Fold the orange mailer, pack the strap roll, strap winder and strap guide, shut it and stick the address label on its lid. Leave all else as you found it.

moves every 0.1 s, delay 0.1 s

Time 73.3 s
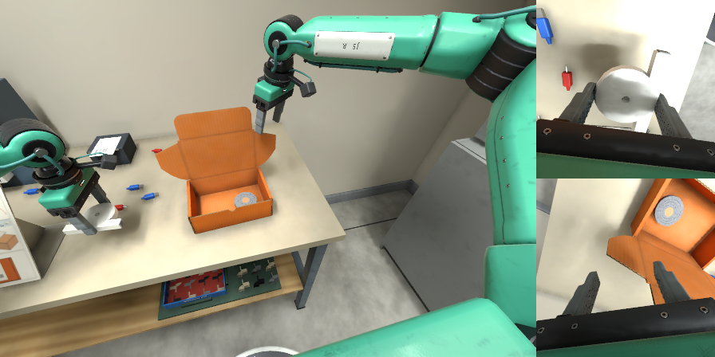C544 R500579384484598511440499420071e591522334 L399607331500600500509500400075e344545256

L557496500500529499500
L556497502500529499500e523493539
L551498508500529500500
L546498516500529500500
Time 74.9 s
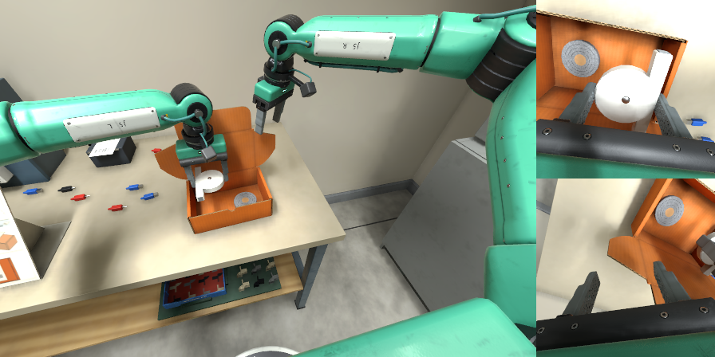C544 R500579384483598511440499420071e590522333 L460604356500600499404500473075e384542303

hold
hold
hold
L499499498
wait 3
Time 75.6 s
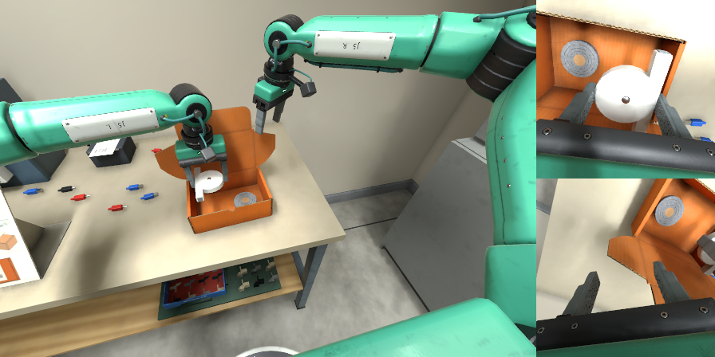C544 R500579384483598511440499420071e590522333 L460604356500600500404500473075e383542303

L500507499
L499517499
L499525499
L499530499
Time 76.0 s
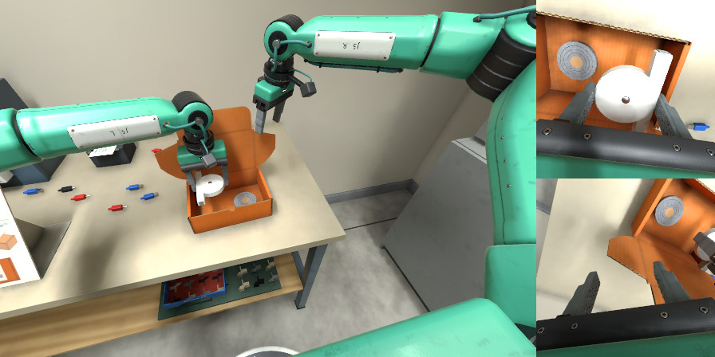C544 R500579384483598511440499420071e590522333 L460611356500600499404500473075e383546303

L500532499
L500532499
L500528499
L500523499
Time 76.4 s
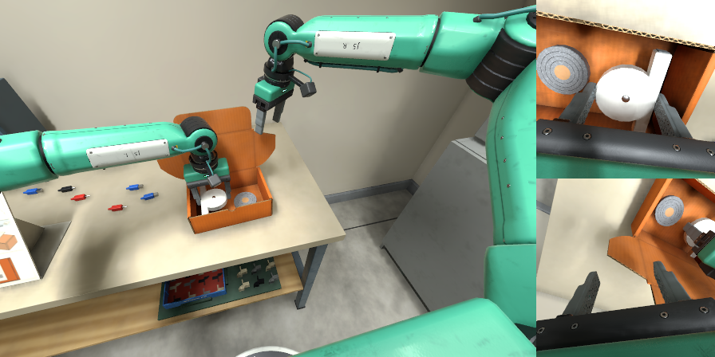C544 R500579384483598511440499420071e590522333 L460625356500600499404500473075e384553305

L500517499e501507501
L499512498
L500505499
hold
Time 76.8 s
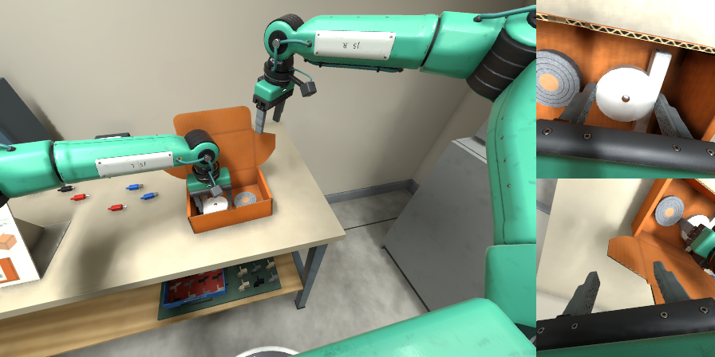C544 R500579384483598511440499420071e590522333 L460631356500600500404500473075e384555305

hold
hold
L500499499
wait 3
L500499499500500500510
L500499499500500500508
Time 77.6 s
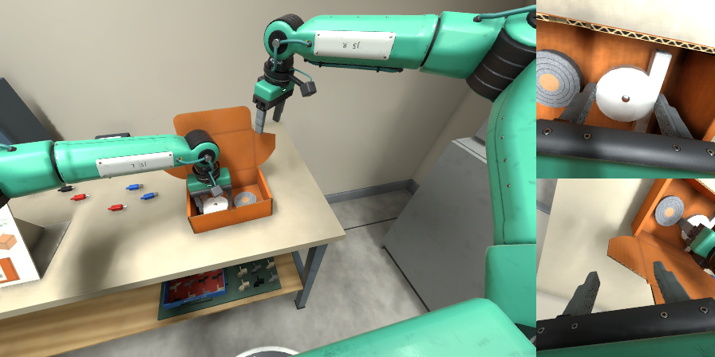C544 R500579384483598511440499420071e590522333 L460631356500600500404500473075e384555305

hold
hold
L499495499
L499484499
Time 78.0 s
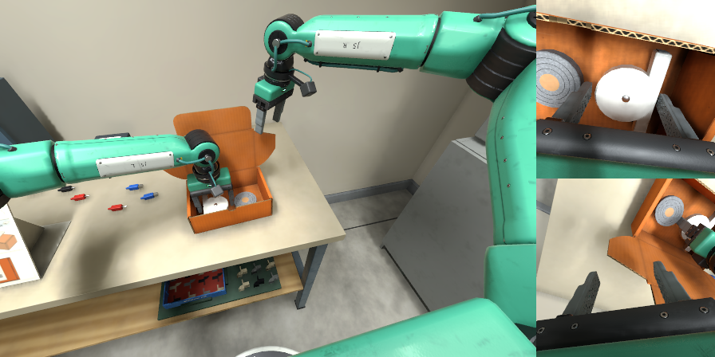C544 R500579384483598511440499420071e590522333 L460630356500600500404500473085e384555305

L500471499
L500459499
L500453499
L500452499500499500500
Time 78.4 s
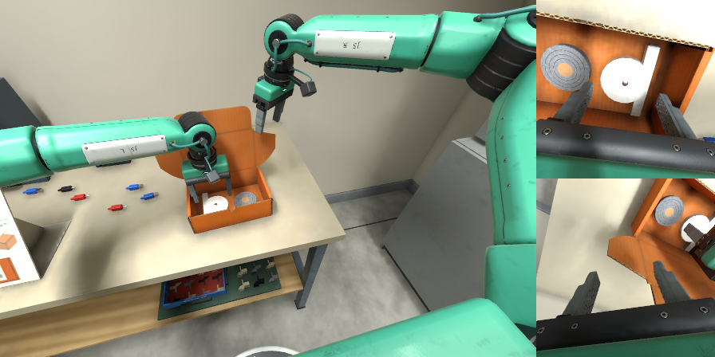C544 R500579384483598511440499420071e590522333 L460616356500600500404500473083e383550304

L499451499
L498445500501499500500e502472495
L497439500e503468493
L497437499501499501500
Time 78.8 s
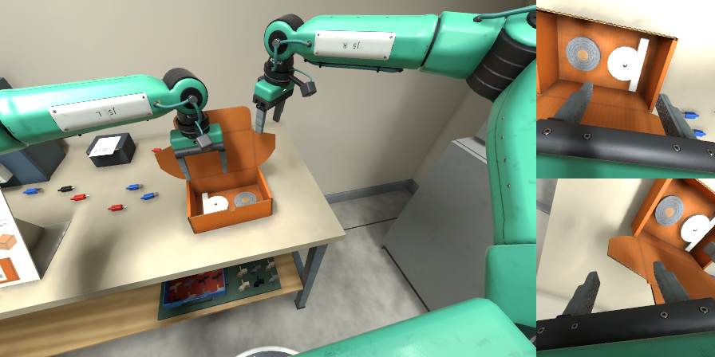C544 R500579384483598511440499420071e590522333 L459593356500600501404500472083e383539302

L497438499501499501497
L496437499502500501500
L495438499502499501500
L495438499502498501500e509471492
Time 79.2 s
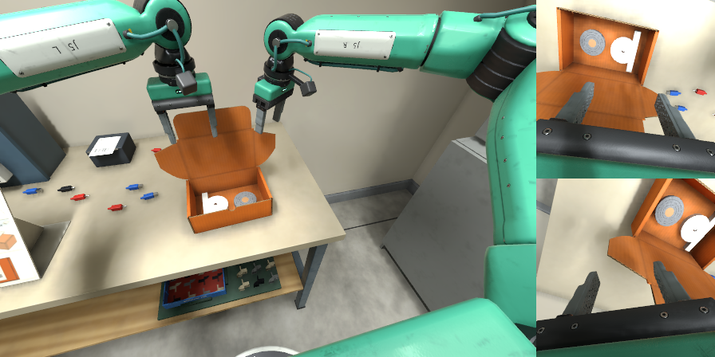C544 R500579384483598511440499420071e590522333 L458565356499600503404500471080e385525298

L488444501504497502489e505473489
L471459505510494504500e492481483
L458476516512492505496
L457489533510493505500
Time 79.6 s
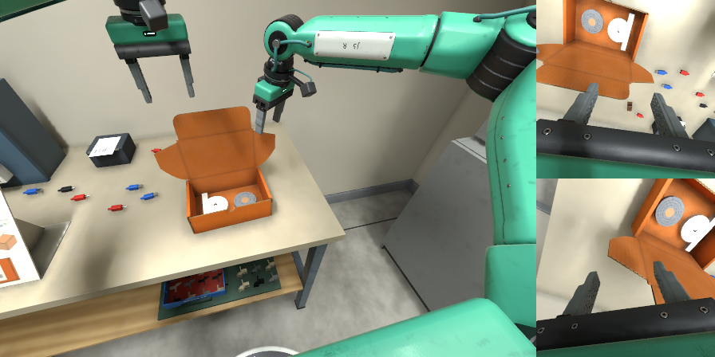C544 R500579384483598511440499420071e590522333 L449544358494599513407499464065e384514292

L461497547507495504497
L466501553505497503500
L467501553505497502500
L467500552505497502500
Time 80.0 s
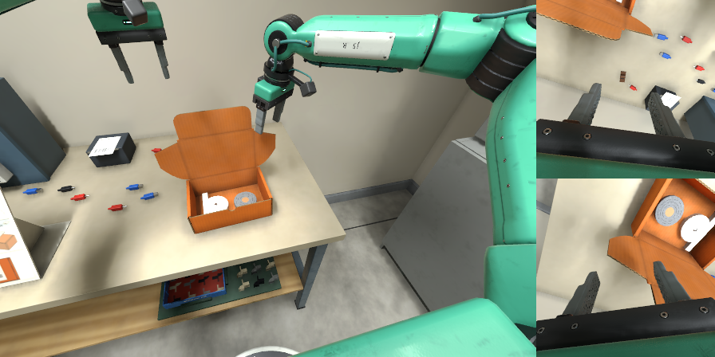C544 R500579384483598511440499420071e590522333 L432543379489597522410499457062e385515293

L467502552505498502495
L469511551505498502500
L472523546504498502500
L479539536503498502500
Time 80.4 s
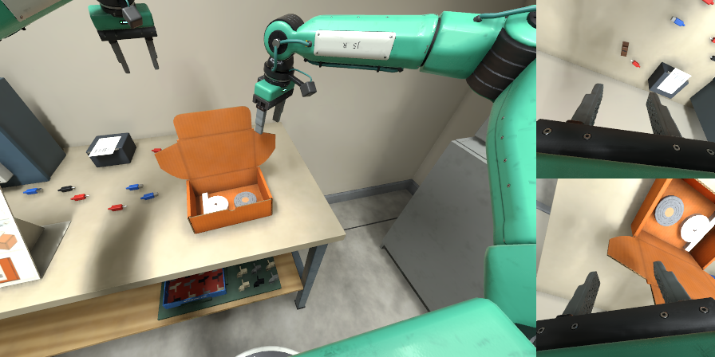C544 R500579384483598511440499420071e590522333 L418546402486595527411500454057e395520301

L484551526503499502500
L488558518
L490560514502499501497
L492560513502499501500e500529508
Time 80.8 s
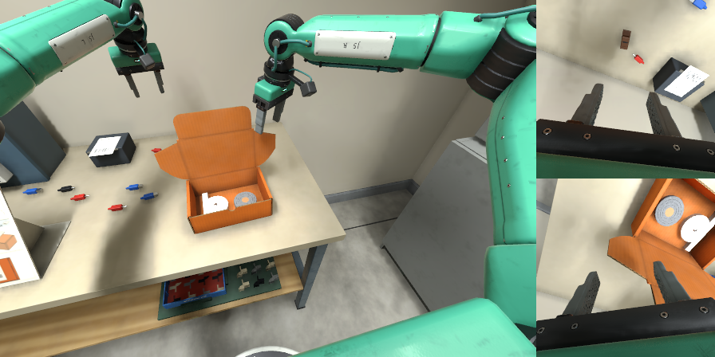C544 R500579384483598511440499420071e590522333 L412569414483594529412500452057e398531307

L492559513
L492559513502499500500
L492556512
L493549510501500501500
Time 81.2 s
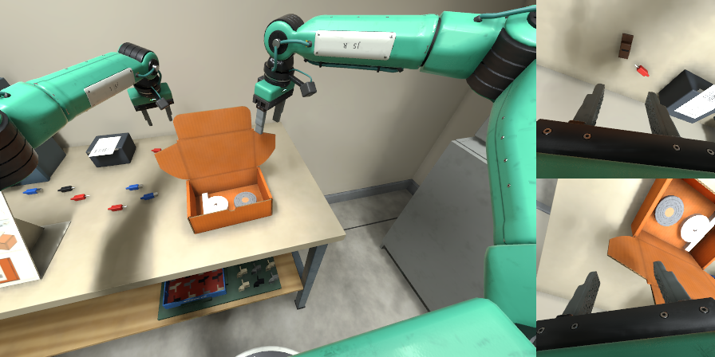C544 R500579384483598511440499420071e590522333 L408596420482593531413500451054e398544311

L494539508501500501500
L496528505
L497518502
L499508500501500500500
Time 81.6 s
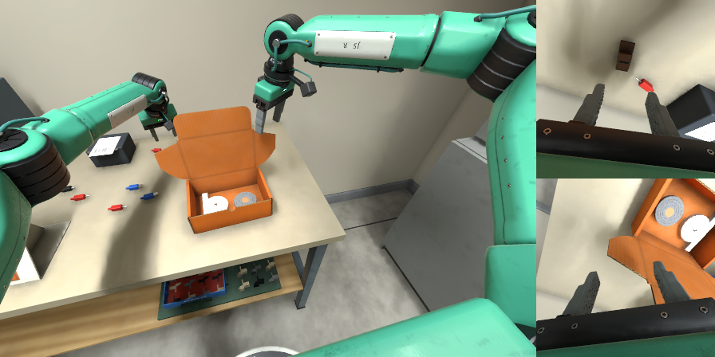C544 R500579384483598511440499420071e590522333 L406612424482593532413500451054e402555313

hold
hold
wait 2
L500498498
hold
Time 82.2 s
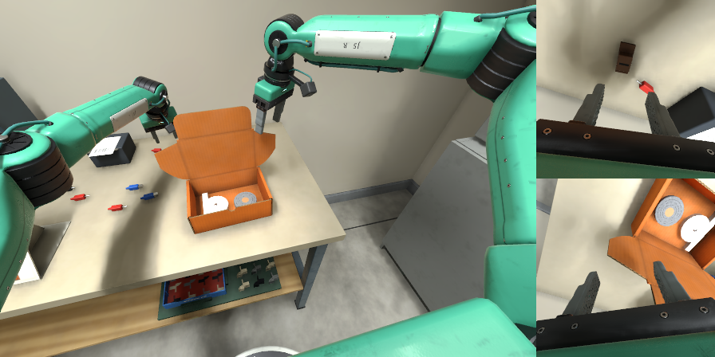C544 R500579384483598511440499420071e590522333 L406613425482593532413500451054e403556314

hold
hold
L503519500500502500500
L505539501500503500500
L504540501500502500500
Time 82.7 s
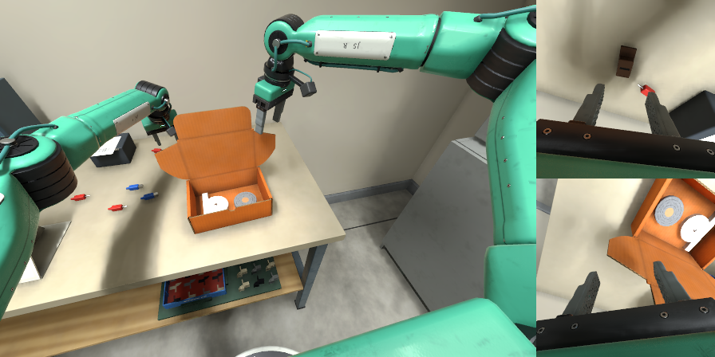C544 R500579384483598511440499420071e590522333 L407622425483593533412500453054e405561315

L501526499
L501515497
L500509497
L500504498
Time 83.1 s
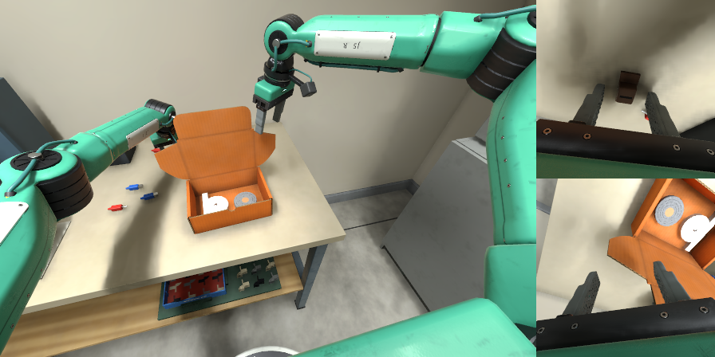C544 R500579384483598511440499420071e591522333 L407630425483593533412500453054e406565315

hold
hold
L500498498500500500487
hold
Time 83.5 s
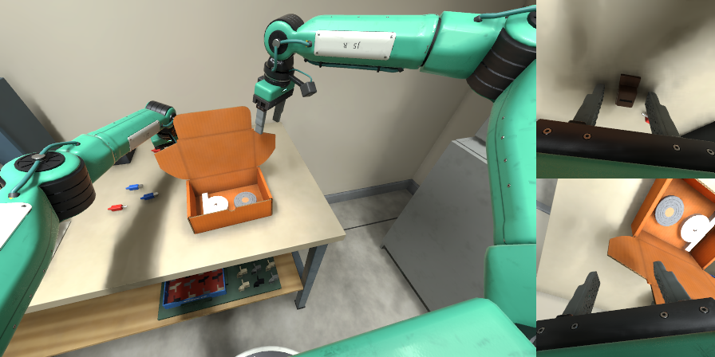C544 R500579384483598511440499420071e590522333 L407631426483593533412500453054e407566315

hold
hold
L499499497500500500478
hold
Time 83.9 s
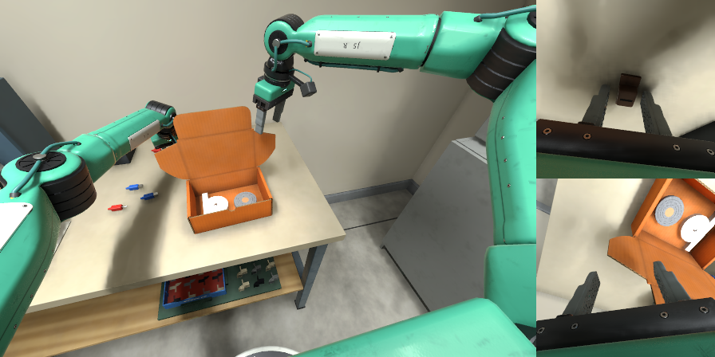C544 R500579384483598511440499420071e590522333 L407631426483593533412500453031e407566315

hold
hold
L501499498501500500494
hold
L500499498
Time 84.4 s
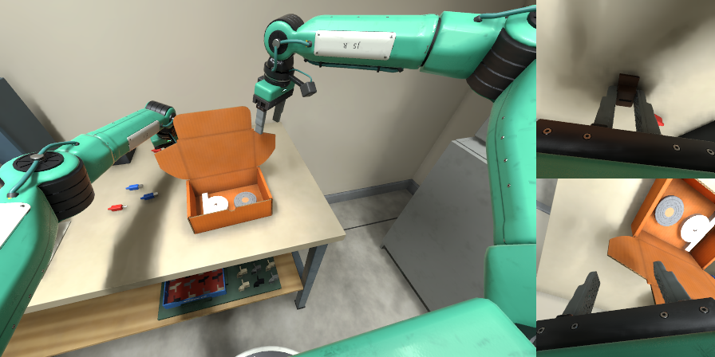C544 R500579384483598511440499420071e590522333 L407631425483593533412500453023e406566315

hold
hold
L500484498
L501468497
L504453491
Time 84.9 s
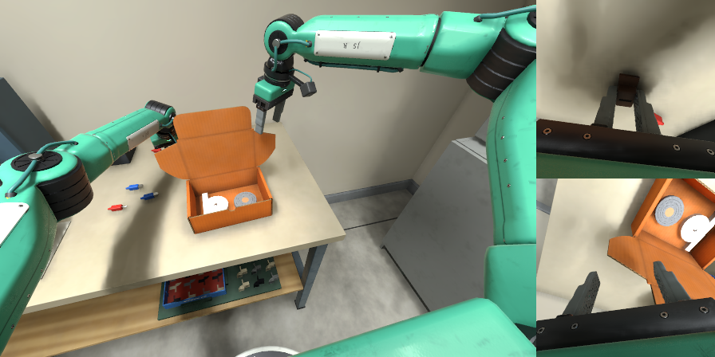C544 R500579384483598511440499420071e591522333 L407629425483593533412500453023e405565314

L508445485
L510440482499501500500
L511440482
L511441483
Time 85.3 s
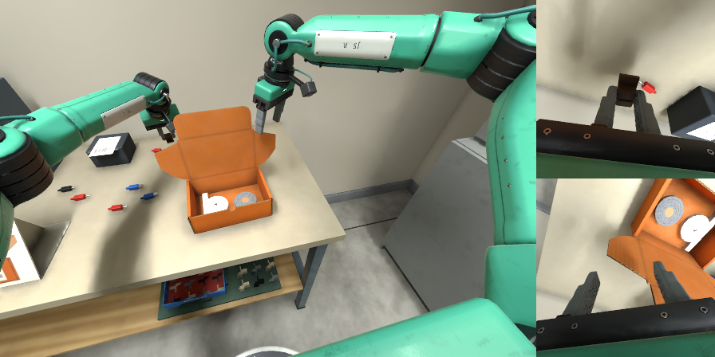C544 R500579384483598511440499420071e591522333 L411603420482593533411500454023e395547310

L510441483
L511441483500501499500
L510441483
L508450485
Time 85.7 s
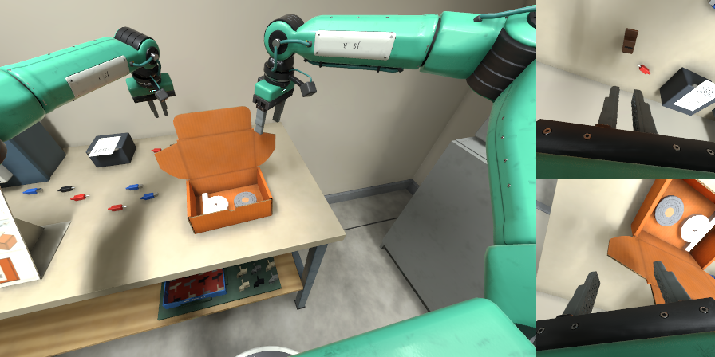C544 R500579384483598511440499420071e590522333 L415577412483593534411500455017e392533306

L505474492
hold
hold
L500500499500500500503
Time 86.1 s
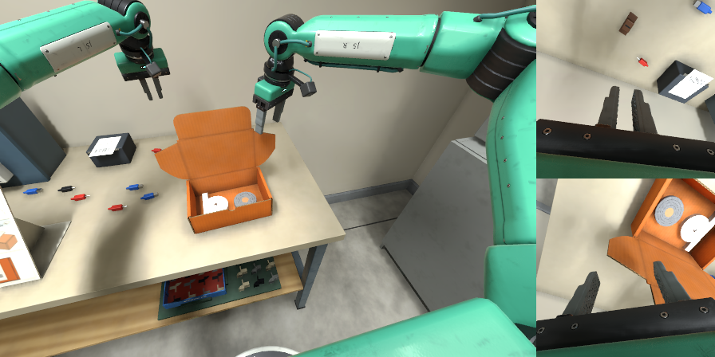C544 R500579384483598511440499420071e590522333 L417567410484593533411500455017e393530305

hold
L500502498500500500509
L500514501
L500529503499500499511
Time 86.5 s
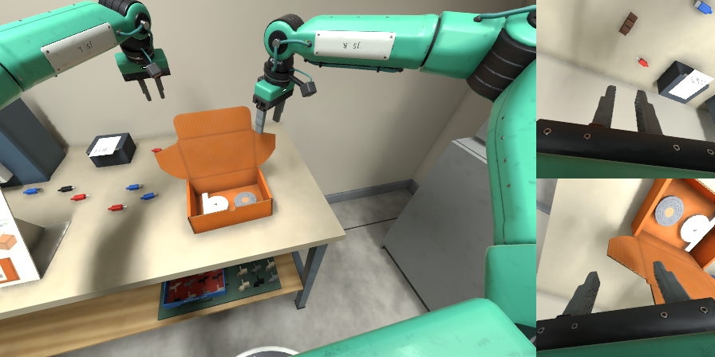C544 R500579384483598511440499420071e590522333 L417568410484593533411500455026e393531305

L500541505498500499500
L500549505497499499511
L501552506497499499500
L500550506498500499508
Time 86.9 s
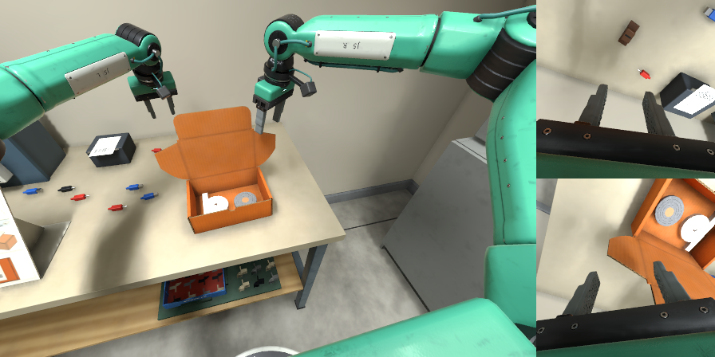C544 R500579384483598511440499420071e590522333 L417585412485594530411500454048e394539308

L500544505499500499500
L500536503499499499504
L500527502499500499500
L500518501499500499500
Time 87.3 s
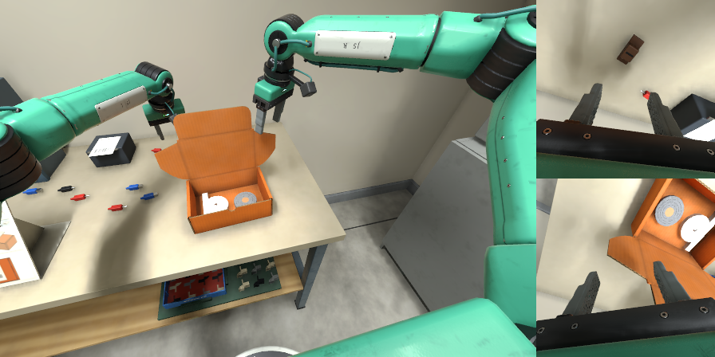C544 R500579384483598511440499420071e591522333 L417607415486595527411500454060e397551311

L500509499
L500501499
hold
hold
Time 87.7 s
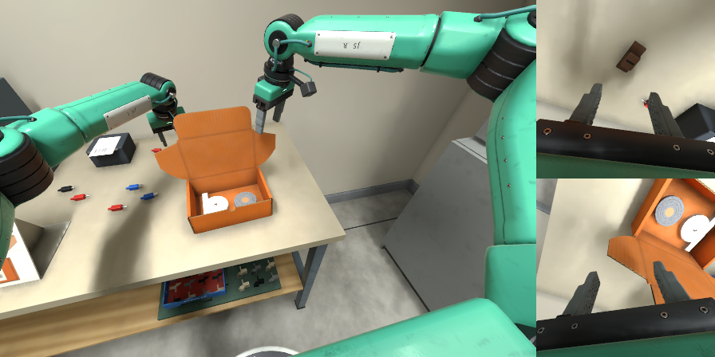C544 R500579384483598511440499420071e591522333 L417610416487596526411500454060e398553312

L500505498500509500497
L500512497500517500495
L499515496500520500500
L499515496500520500500
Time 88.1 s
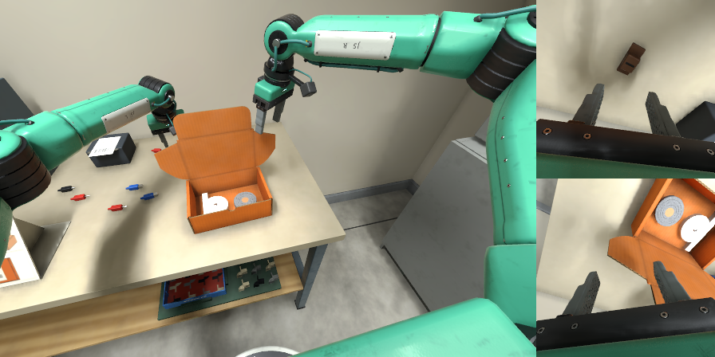C544 R500579384483598511440499420071e590522333 L417613416490596527406500465055e395555311

L500520497500518500500
L500526497500514500500
L500527497500507500500
L500523498501502500497
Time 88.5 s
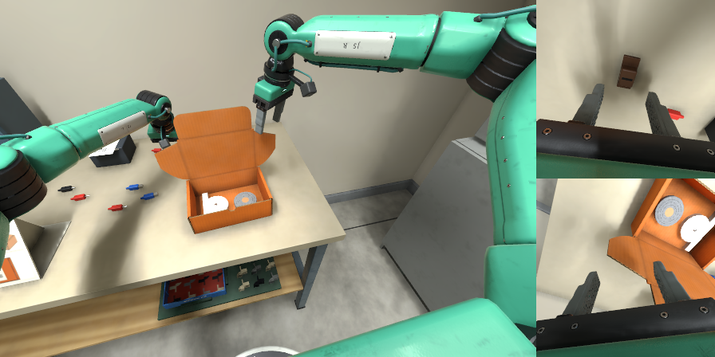C544 R500579384483598511440499420071e590522333 L417623415497596529400500491055e392560309

L500516499501500500497
L500509499500500500488
L501504498
L500501498500500500477
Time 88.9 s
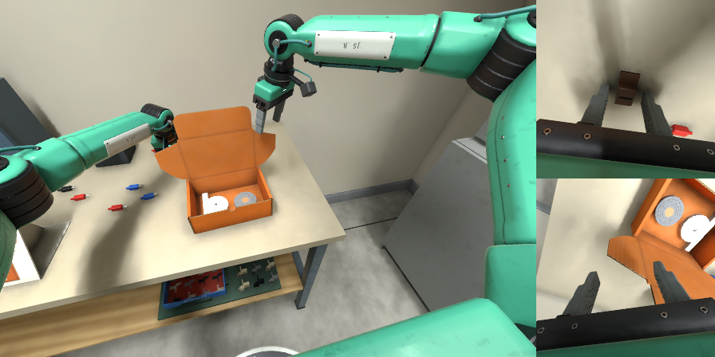C544 R500579384483598511440499420071e591522333 L417631415498596529400500493041e392565309

L499499499
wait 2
L500498499500500500493
L500498499500500500504
hold
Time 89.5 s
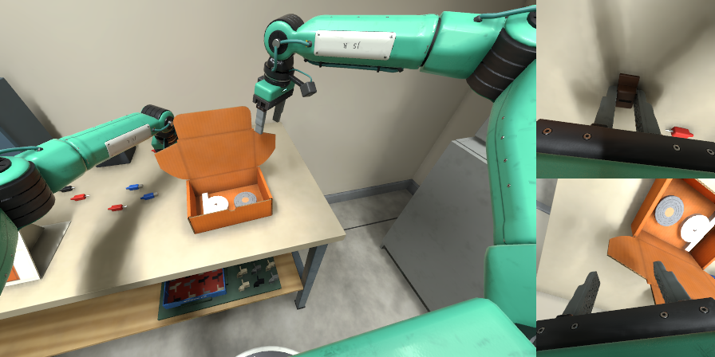C544 R500579384483598511440499420071e590522333 L417631415498596529400500493023e392565309

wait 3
L500484498
L501468497
L504454492
L508446487
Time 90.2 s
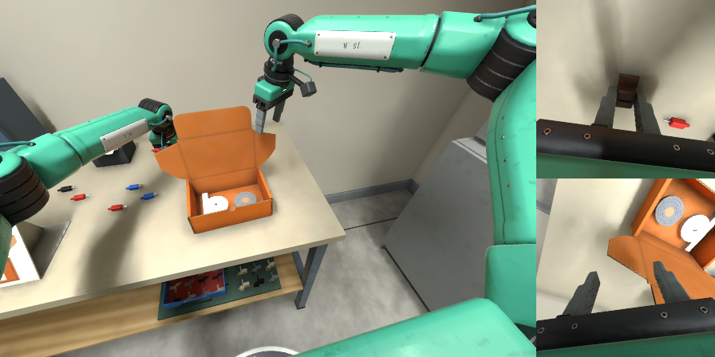C544 R500579384483598511440499420071e591522333 L417624414498596529400500493023e391561309

L509442485500499500500
L510441484
L509441484
L509442485e501470495
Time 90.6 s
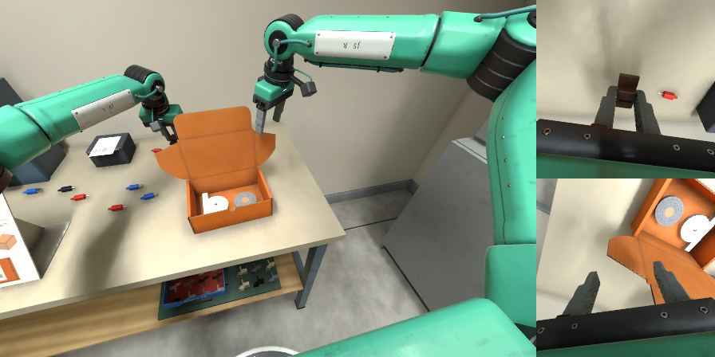C544 R500579384483598511440499420071e591522333 L421600408497595530400500493023e386548305

L509442485500499500500e503470495
L509442484e504472495
L509442484e506473495
L509442484500499499500
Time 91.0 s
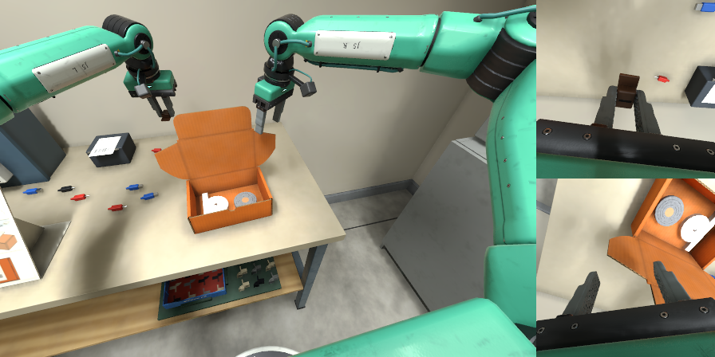C544 R500579384483598511440499420071e590522333 L425574402497595530400500492023e385534302

L511444481
L514448476500499500500
L520460467
L526472457500499500500
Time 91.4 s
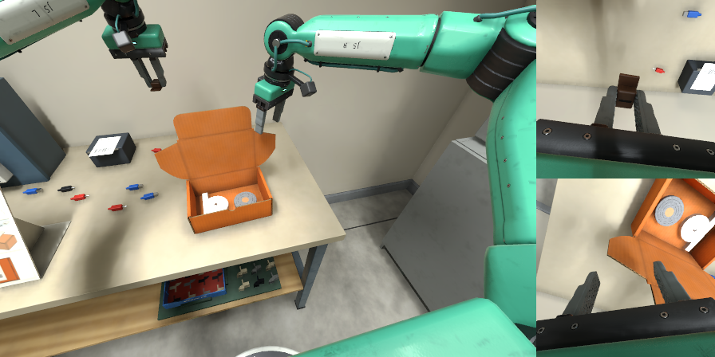C544 R500579384483598511440499420071e590522333 L430550393497595530400500491023e387522298

L529486451499498500500
L531495449499498500500e490489486
L532499448
L532500448499498499500
